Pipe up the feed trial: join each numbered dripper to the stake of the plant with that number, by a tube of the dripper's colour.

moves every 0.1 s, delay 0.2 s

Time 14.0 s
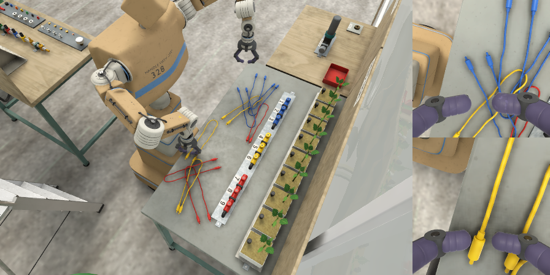C559 R479808412500600500597500475018t500483630i500517631e450707379 L553762522506600497598493481018t500518630i500483630e539677574

R498498500
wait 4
R498500500
R498501500
R498502500
R499502500
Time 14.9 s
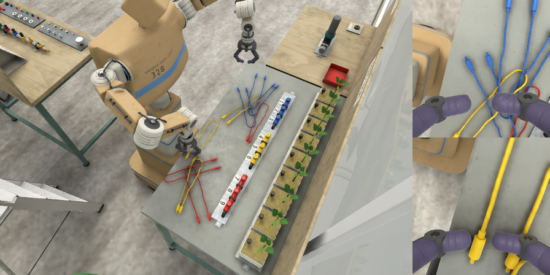C559 R479808412500600500597500475018t500483630i500517631e450707379 L553762522506600497598493481018t500518630i500483630e539677574

hold
R499501500
R499501500
R499501500
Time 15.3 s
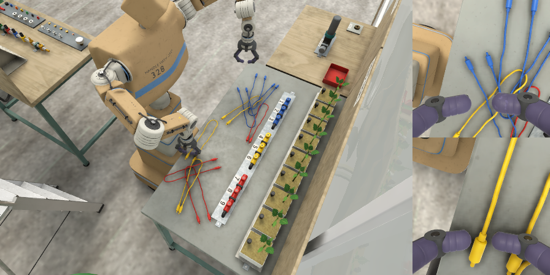C559 R479809412500600500597500475018t500483630i500517631e450708379 L553762522506600497598493481018t500518630i500483630e539677574

R499501500
R499502500
hold
R499501501
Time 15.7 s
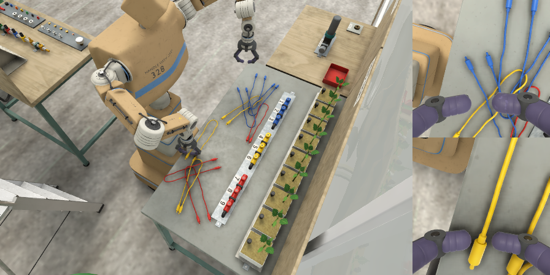C559 R479810412500600500597500475018t500483630i500517631e450709379 L553762522506600497598493481018t500518630i500483630e539677574

R499501501
R498502500
R499499500t500499500
hold
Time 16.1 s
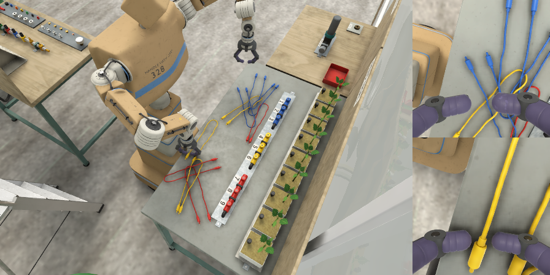C559 R479811412500600500597500475017t500483630i500517631e450709380 L553762522506600497598493481018t500518630i500483630e539677574

hold
hold
hold
hold
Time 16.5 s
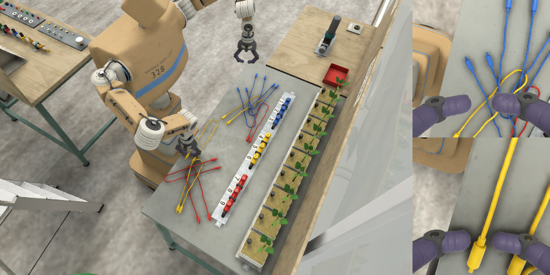C559 R479811412500600500597500475018t500482630i500517631e450709380 L553762522506600497598493481018t500518630i500483630e539677574

R497498499t500505500i500495500
R497498498
Ri500495500
Rt500503500i500495500
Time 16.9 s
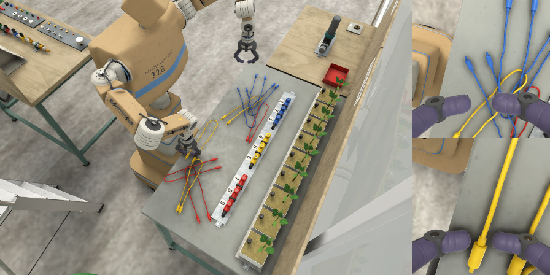C559 R479811412500600500597500475017t500483630i500517631e450709379 L553762522506600497598493481018t500518630i500483630e539677574

Rt500503500i500495500
Rt500503500i500495500
Rt500509494i500484490
Rt500519485i500470475
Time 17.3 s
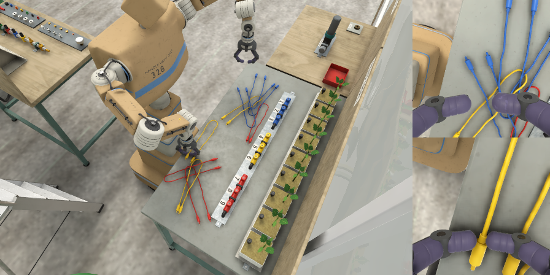C559 R479811412500600500597500475007t500488630i500511631e449709379 L553762522506600497598493481018t500518630i500483630e539677574

Rt500526477i500464461
Rt500522482i500468469
Rt500521483i500469471
Rt500521483i500468470
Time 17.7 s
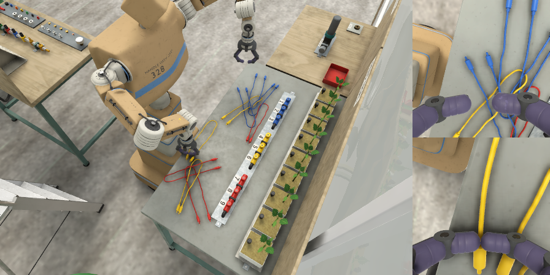C559 R479811412500600500597500475000t500491628i500507629e449709379 L553762522506600497598493481018t500518630i500483630e539677574

Rt500522482i500467469
Ri500466467
R499498500t500523481
R499496500t500524480i500465465
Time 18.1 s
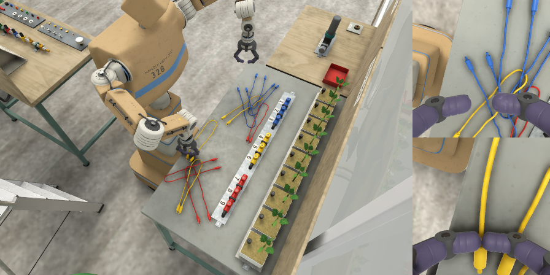C559 R479811412500600500597500475000t500492629i500508630e449709379 L553762522506600497598493481018t500518630i500483630e539677574

R499490499t500524479i500464464
R502482498t500525478i500464462
R510468493t500525477i500463461
R521457487
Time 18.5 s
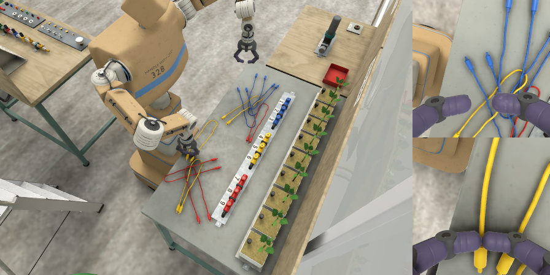C559 R479809412500600500597500475000t500492629i500508630e449708379 L553762522506600497598493481018t500518630i500483630e539677574

R533455479
R541458475e510474512
R545464473e516476519
R542471475e518483521
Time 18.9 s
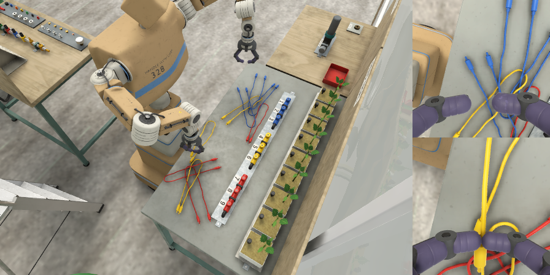C559 R487794407500600500597500475000t500492630i500508631e449699379 L553762522506600497598493481018t500518630i500483630e539677574

R532480480
R520487487
R508494493
hold
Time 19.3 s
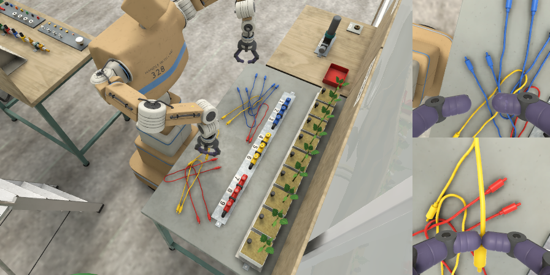C559 R504782397500600500597500475000t500492630i500508631e455691386 L553762522506600497598493481018t500518630i500483630e539676574

hold
hold
Rt500526476i500462460
hold
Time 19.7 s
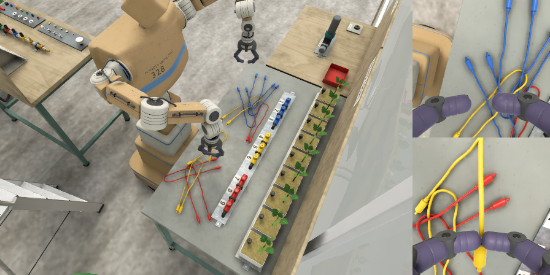C559 R506781395500600500597500475000t500492630i500508631e456691388 L553762522506600497598493481018t500518630i500483630e539677574

R498500500
hold
Rt500527474i500462458
hold
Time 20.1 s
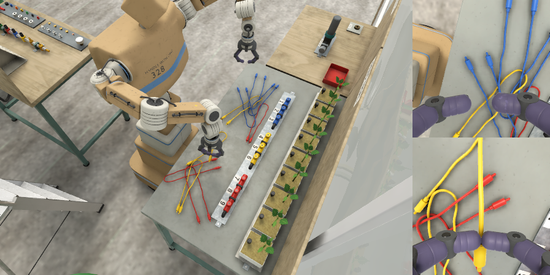C559 R506781395500600500597500475000t500492630i500508632e456691388 L553762522506600497598493481018t500518630i500483630e539677574

hold
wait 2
B503500500
B510500500
B519501501
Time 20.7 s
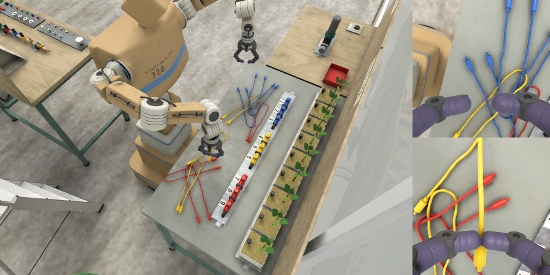C559 R506781395500600500597500475000t500492630i500508632e456691388 L553762522506600497598493481018t500518630i500483630e539677574

B527502501
B534502502
B537502502
B537502502
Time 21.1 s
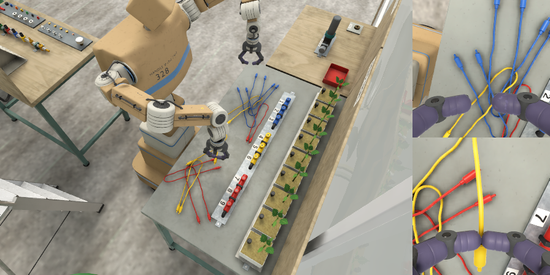C559 R514781391500600500597500475000t500492630i500508632e462691385 L560762518506600497598493481018t500518630i500483630e545677571

B534502501
B528501501
B520500501
hold
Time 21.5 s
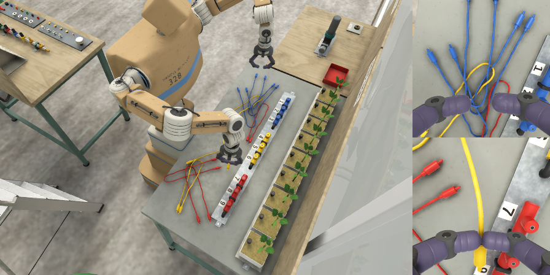C559 R528782385500600500597500475000t500492630i500508632e476691378 L573762512506600497598494481018t500518630i500483630e557677565

hold
hold
hold
hold
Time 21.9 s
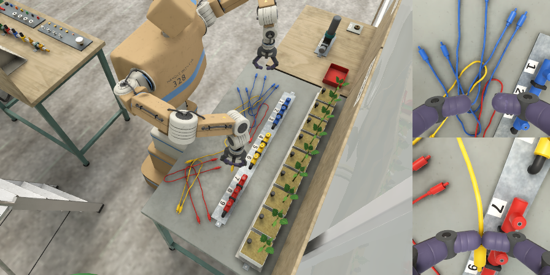C559 R530781383500600500597500476000t500492631i500508632e480691375 L576762510506600497598493482018t500518630i500483630e561676563

hold
hold
hold
hold
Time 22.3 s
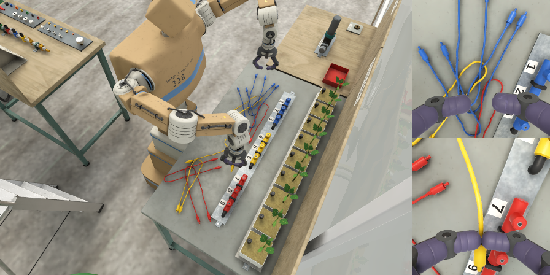C559 R531781383500600500597500475000t500492631i500508632e480691375 L576762510506600497598493482018t500518630i500483630e561677563

R500497502502504495500
R503496504505508489500
R506494507510516479500
R510491511515523469500
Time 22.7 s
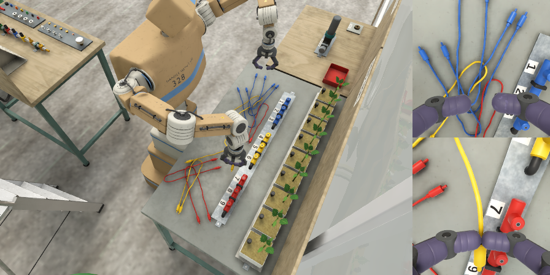C559 R531781384502600501596498474000t500492631i500508632e479691374 L576762511506600497598493482018t500518630i500483630e561677563

R514488514521528463500
R516488517526530461500e437542465
R518490518530529462500e445550478
R521493521532528461500e456561490
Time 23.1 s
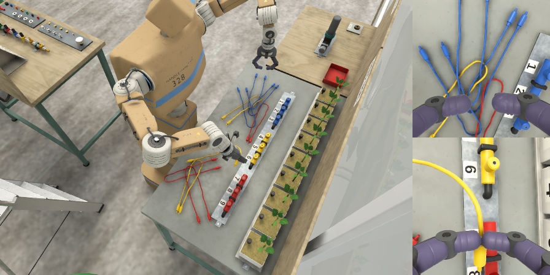C559 R537778388542590513578472444000t500492631i500508632e460699358 L576762510506600497598493482018t500518630i500483630e561677563

R523498521531528463500
R524504520529528465500
R529512518526524467500
R533520515522520468500
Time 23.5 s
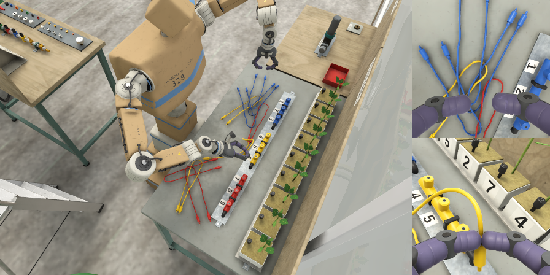C559 R548775398588544515527478406000t500492631i500508632e443721353 L576762510506600497598493482018t500518630i500483630e561677563

R529519512514513475500
R520515508506507484500e521535540
R510507504501502492500
R503502502
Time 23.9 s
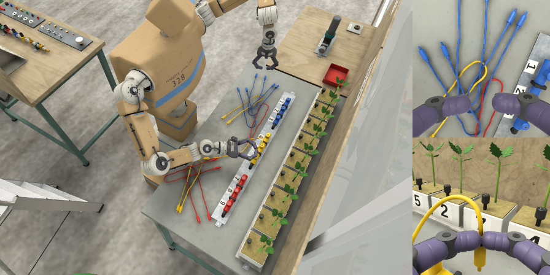C559 R561780402600507500500499400000t500492631i500508632e450752370 L576762510506600497598493482018t500518630i500483630e561677562

R499500500500500499500
hold
hold
hold
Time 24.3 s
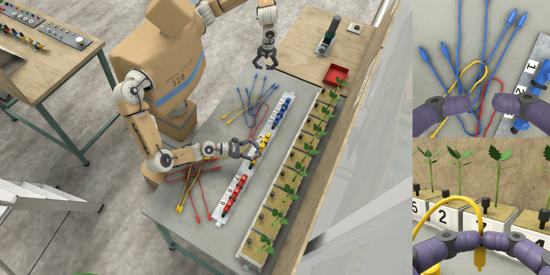C559 R563782403600503499499500400000t500492631i500508632e453755375 L576762510506600497598493482018t500518630i500483630e561676562

hold
R499498501
R500498501
R500498500
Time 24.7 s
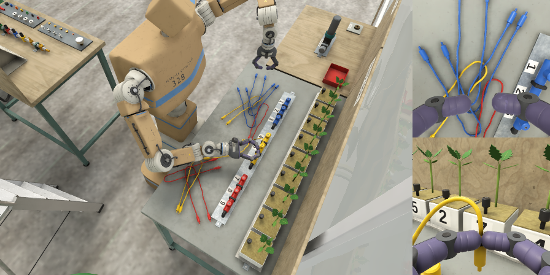C559 R563782403600502499499500400000t500492631i500508632e453755375 L576762510506600497598493482018t500518630i500483630e561677563

hold
hold
hold
hold
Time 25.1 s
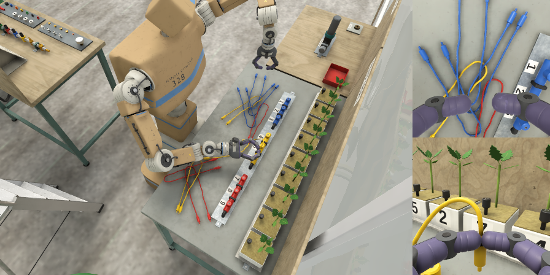C559 R563782403600502499499500400000t500492631i500508632e453755376 L576762510506600497598493482018t500518630i500483630e561677563

R495505501
R492510501
R492512501
R495510500
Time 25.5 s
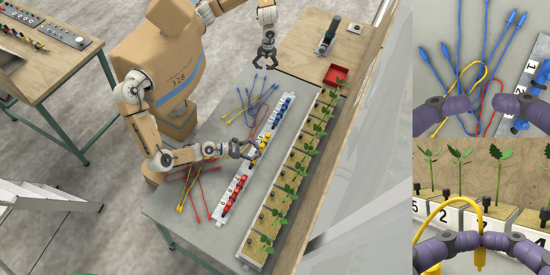C559 R562784403600503499499500400000t500492631i500508632e453755376 L576762510506600497598493482018t500518630i500483630e561677562

R499507500
R501504500
R501502500
R500502500
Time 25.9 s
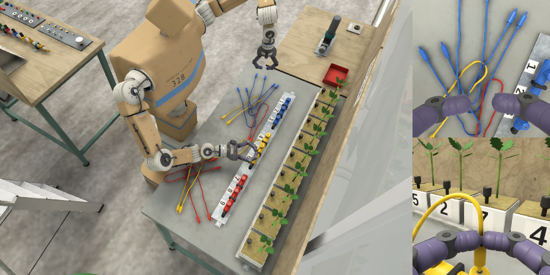C559 R561788403600502499499500400000t500492631i500508632e452758378 L576762510506600497598493482018t500518630i500483630e561677563

R499502500
R498503500
R496505500
R495508500
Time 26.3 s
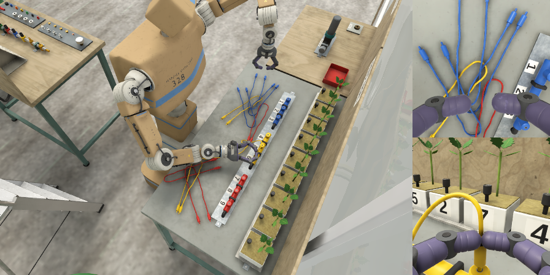C559 R562789403600502499499500400000t500492631i500508632e452759379 L576762510506600497598493482018t500518630i500483630e561677562

R494512501
R494515501
R494514501
hold
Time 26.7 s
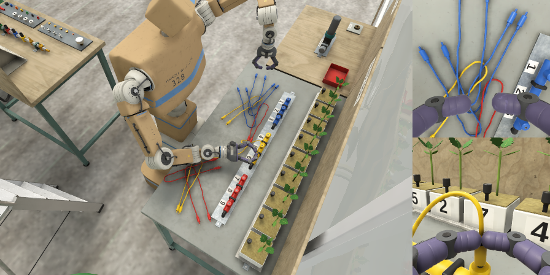C559 R561790403600501499499500400000t500492631i500508632e452760380 L576762511506600497598493482018t500518630i500483630e562677562

R496505500
R498501500e502497496
R498498499e503496496
R498496499
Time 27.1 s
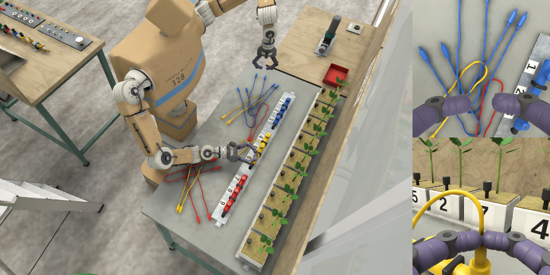C559 R561791403600501499499500400000t500492631i500508632e452760381 L576762511506600497598493482018t500518630i500483630e562677562

R498495499
hold
hold
R498499500
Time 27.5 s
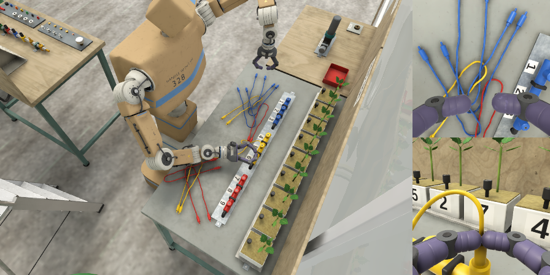C559 R561791403600503499499500400000t500492631i500508632e452759379 L576762510506600497598493482018t500518630i500483630e561677562

R497502500
R497502500
hold
R498499500
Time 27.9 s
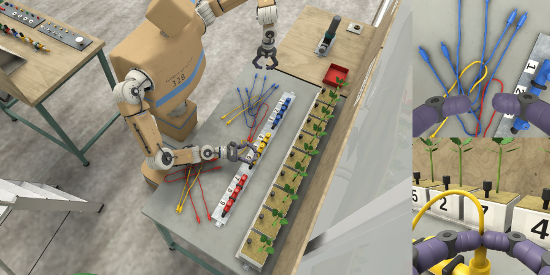C559 R561791403600502499499500400000t500492631i500508632e452759380 L576762511506600497598493482018t500518630i500483630e561676563

R499497499
hold
hold
hold
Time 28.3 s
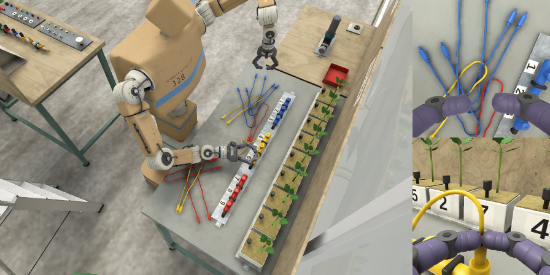C559 R561791403600502499499500400000t500492631i500508632e452759380 L576762510506600497598493482018t500518630i500483630e561677562

Rt500525477i500464462
R498498500t500513489i500477480
Rt500496498i500500495
R496498500t500491499i500509498
R490497500500500501500t500490500i500511499
R482498500500499503500
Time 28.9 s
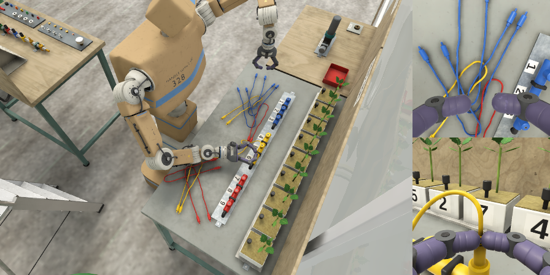C559 R561791403600502499499500400001t500490630i500508630e452759380 L576762510506600497598493482018t500518630i500483630e561676563

R468495497500497506500t500497500i500504501
R455491493499494510500t500501500e468474461
R446485487498489514500t500501500e460454450
R444479482498484517500
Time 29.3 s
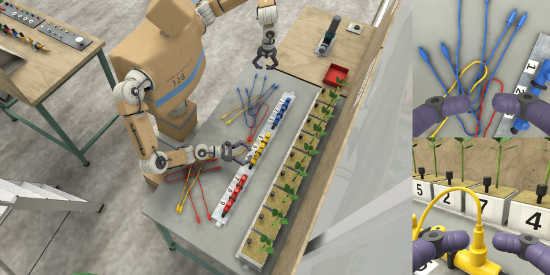C559 R552790402600508501501500400019t500481630i500517630e447757374 L576762510506600497598493482018t500518630i500483630e561677563

R451468480497482519500
R459459483494481520500
R463456492484478517500
R464460502474472513500
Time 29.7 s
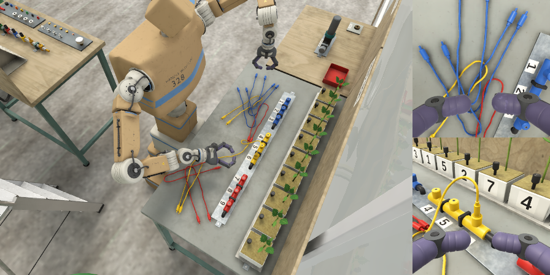C559 R532780396593531520522498402018t500482630i500517631e429734355 L576762510506600497598493482018t500518630i500483630e561677562

R466470511468468508500
R468478516464464505500
R472487519464464505500
R475493520463464507500e532471497 Le501501499
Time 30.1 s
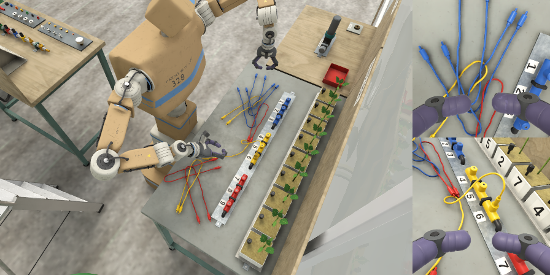C559 R517766398575555536558471424018t500482630i500517631e416712350 L576762510506600497598493482018t500518630i500483630e562677562

R476497520462463510500e550464499
R478500519463464513500
R479502518465463516500
R479503518467462518500
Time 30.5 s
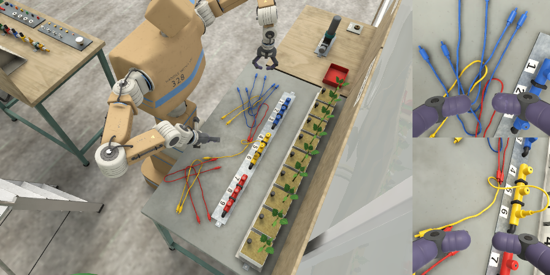C559 R508765404554576535584452475018t500482630i500517631e425701349 L576762510506600497598493482018t500518630i500483630e562677562

R481504517471463520500 L499499501
R483504515476467521500e570466544
R487503511483475517500
R491501507490484511500e530485528
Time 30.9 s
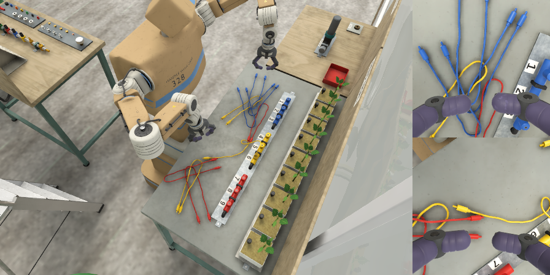C559 R499767411520597515589475539018t500482630i500517631e455685358 L576762510506600497598493482018t500518630i500483630e562677562

R494500503495492506500e515492516
Re506496507
hold
hold
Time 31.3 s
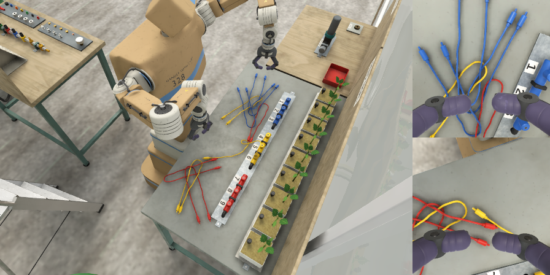C559 R494768414500600500577500563018t500482630i500517631e469677370 L576762510506600497598493482018t500518630i500483630e562677562

R499500500500494500500
R500501500500486500500
R502503499500472500500
R503505498500461500500
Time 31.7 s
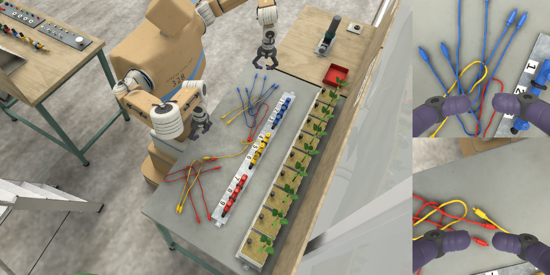C559 R494768414500600500574500568018t500482630i500517631e470677371 L576762510506600497598493482018t500518630i500483630e562677562

R503507497500453500500
R503507496500448500500e502503500
R503507496500447499500e501502500
R504506497500446499500e502502501
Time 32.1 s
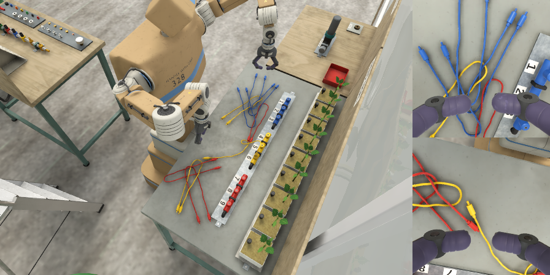C559 R496771413499600500535500594018t500482630i500517631e471679371 L576762510506600497598493482018t500518630i500483630e562677563

R504507497500446500500e503504500
R504507497500446500500e504504501
R503507497500446500500e503503501
R504507497500445499500e503503502
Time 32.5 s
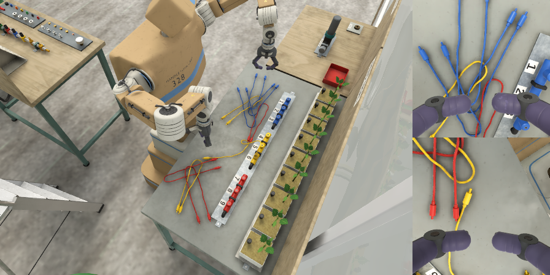C559 R498774411499600501453499588018t500482630i500517631e472680371 L576762510506600497598493482018t500518630i500483630e562677563

R504507496500446499500e503503502
R504507496500446499500
R503508496500445500500
R503508497500445500500
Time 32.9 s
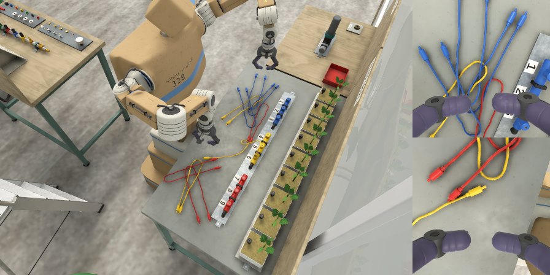C559 R500778410499600500405499531018t500482630i500517631e473681372 L576762510506600497598493482018t500518630i500483630e562677563

R504508497499445499500
R504509497500445499500e505501505
R504511497500446499500
R504514496500446499500
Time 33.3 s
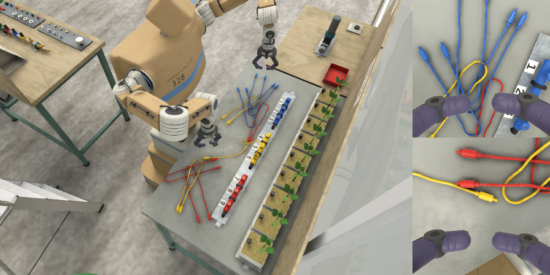C559 R503782409499600500410499456018t500482630i500517631e475683372 L576762510506600497598493482018t500518630i500483630e562677563

R503521497500449500500
R502526497500456500500
R501524498500471499500
R500518499500485499500
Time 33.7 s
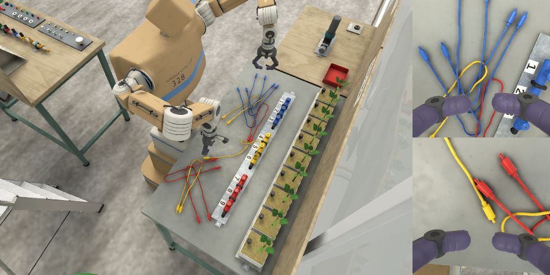C559 R505789408499600500462499407018t500482630i500517631e477685374 L576762510506600497598493482018t500518630i500483630e562677563

R499510499
hold
hold
hold
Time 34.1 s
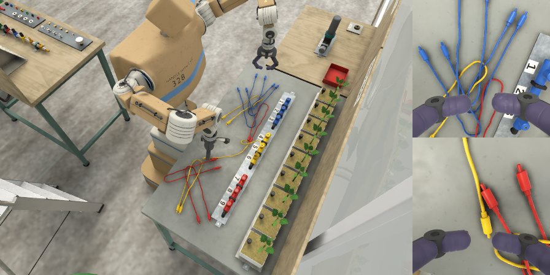C559 R505796407500600500482500402018t500482630i500517631e479691374 L576762510506600497598493482018t500518630i500483630e562677563

R499505500
R498512500
R498523499e502525496
R497529499
R498526499500500499500
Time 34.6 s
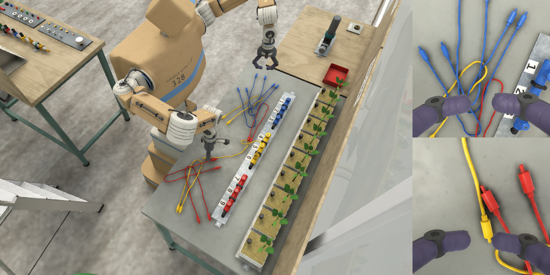C559 R505799407500600500481500402018t500482630i500517631e480693374 L576762510506600497598493482018t500518630i500483630e562677563

R499518500e501520499
R498511500e499516498
R498508500e498514498
hold
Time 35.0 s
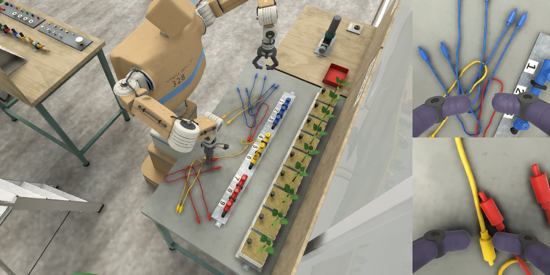C559 R505809407500600500482500402018t500482630i500517631e481703374 L576762510506600497598493482018t500518630i500483630e561677563

hold
hold
Ri500500502
Rt500505500i500497502
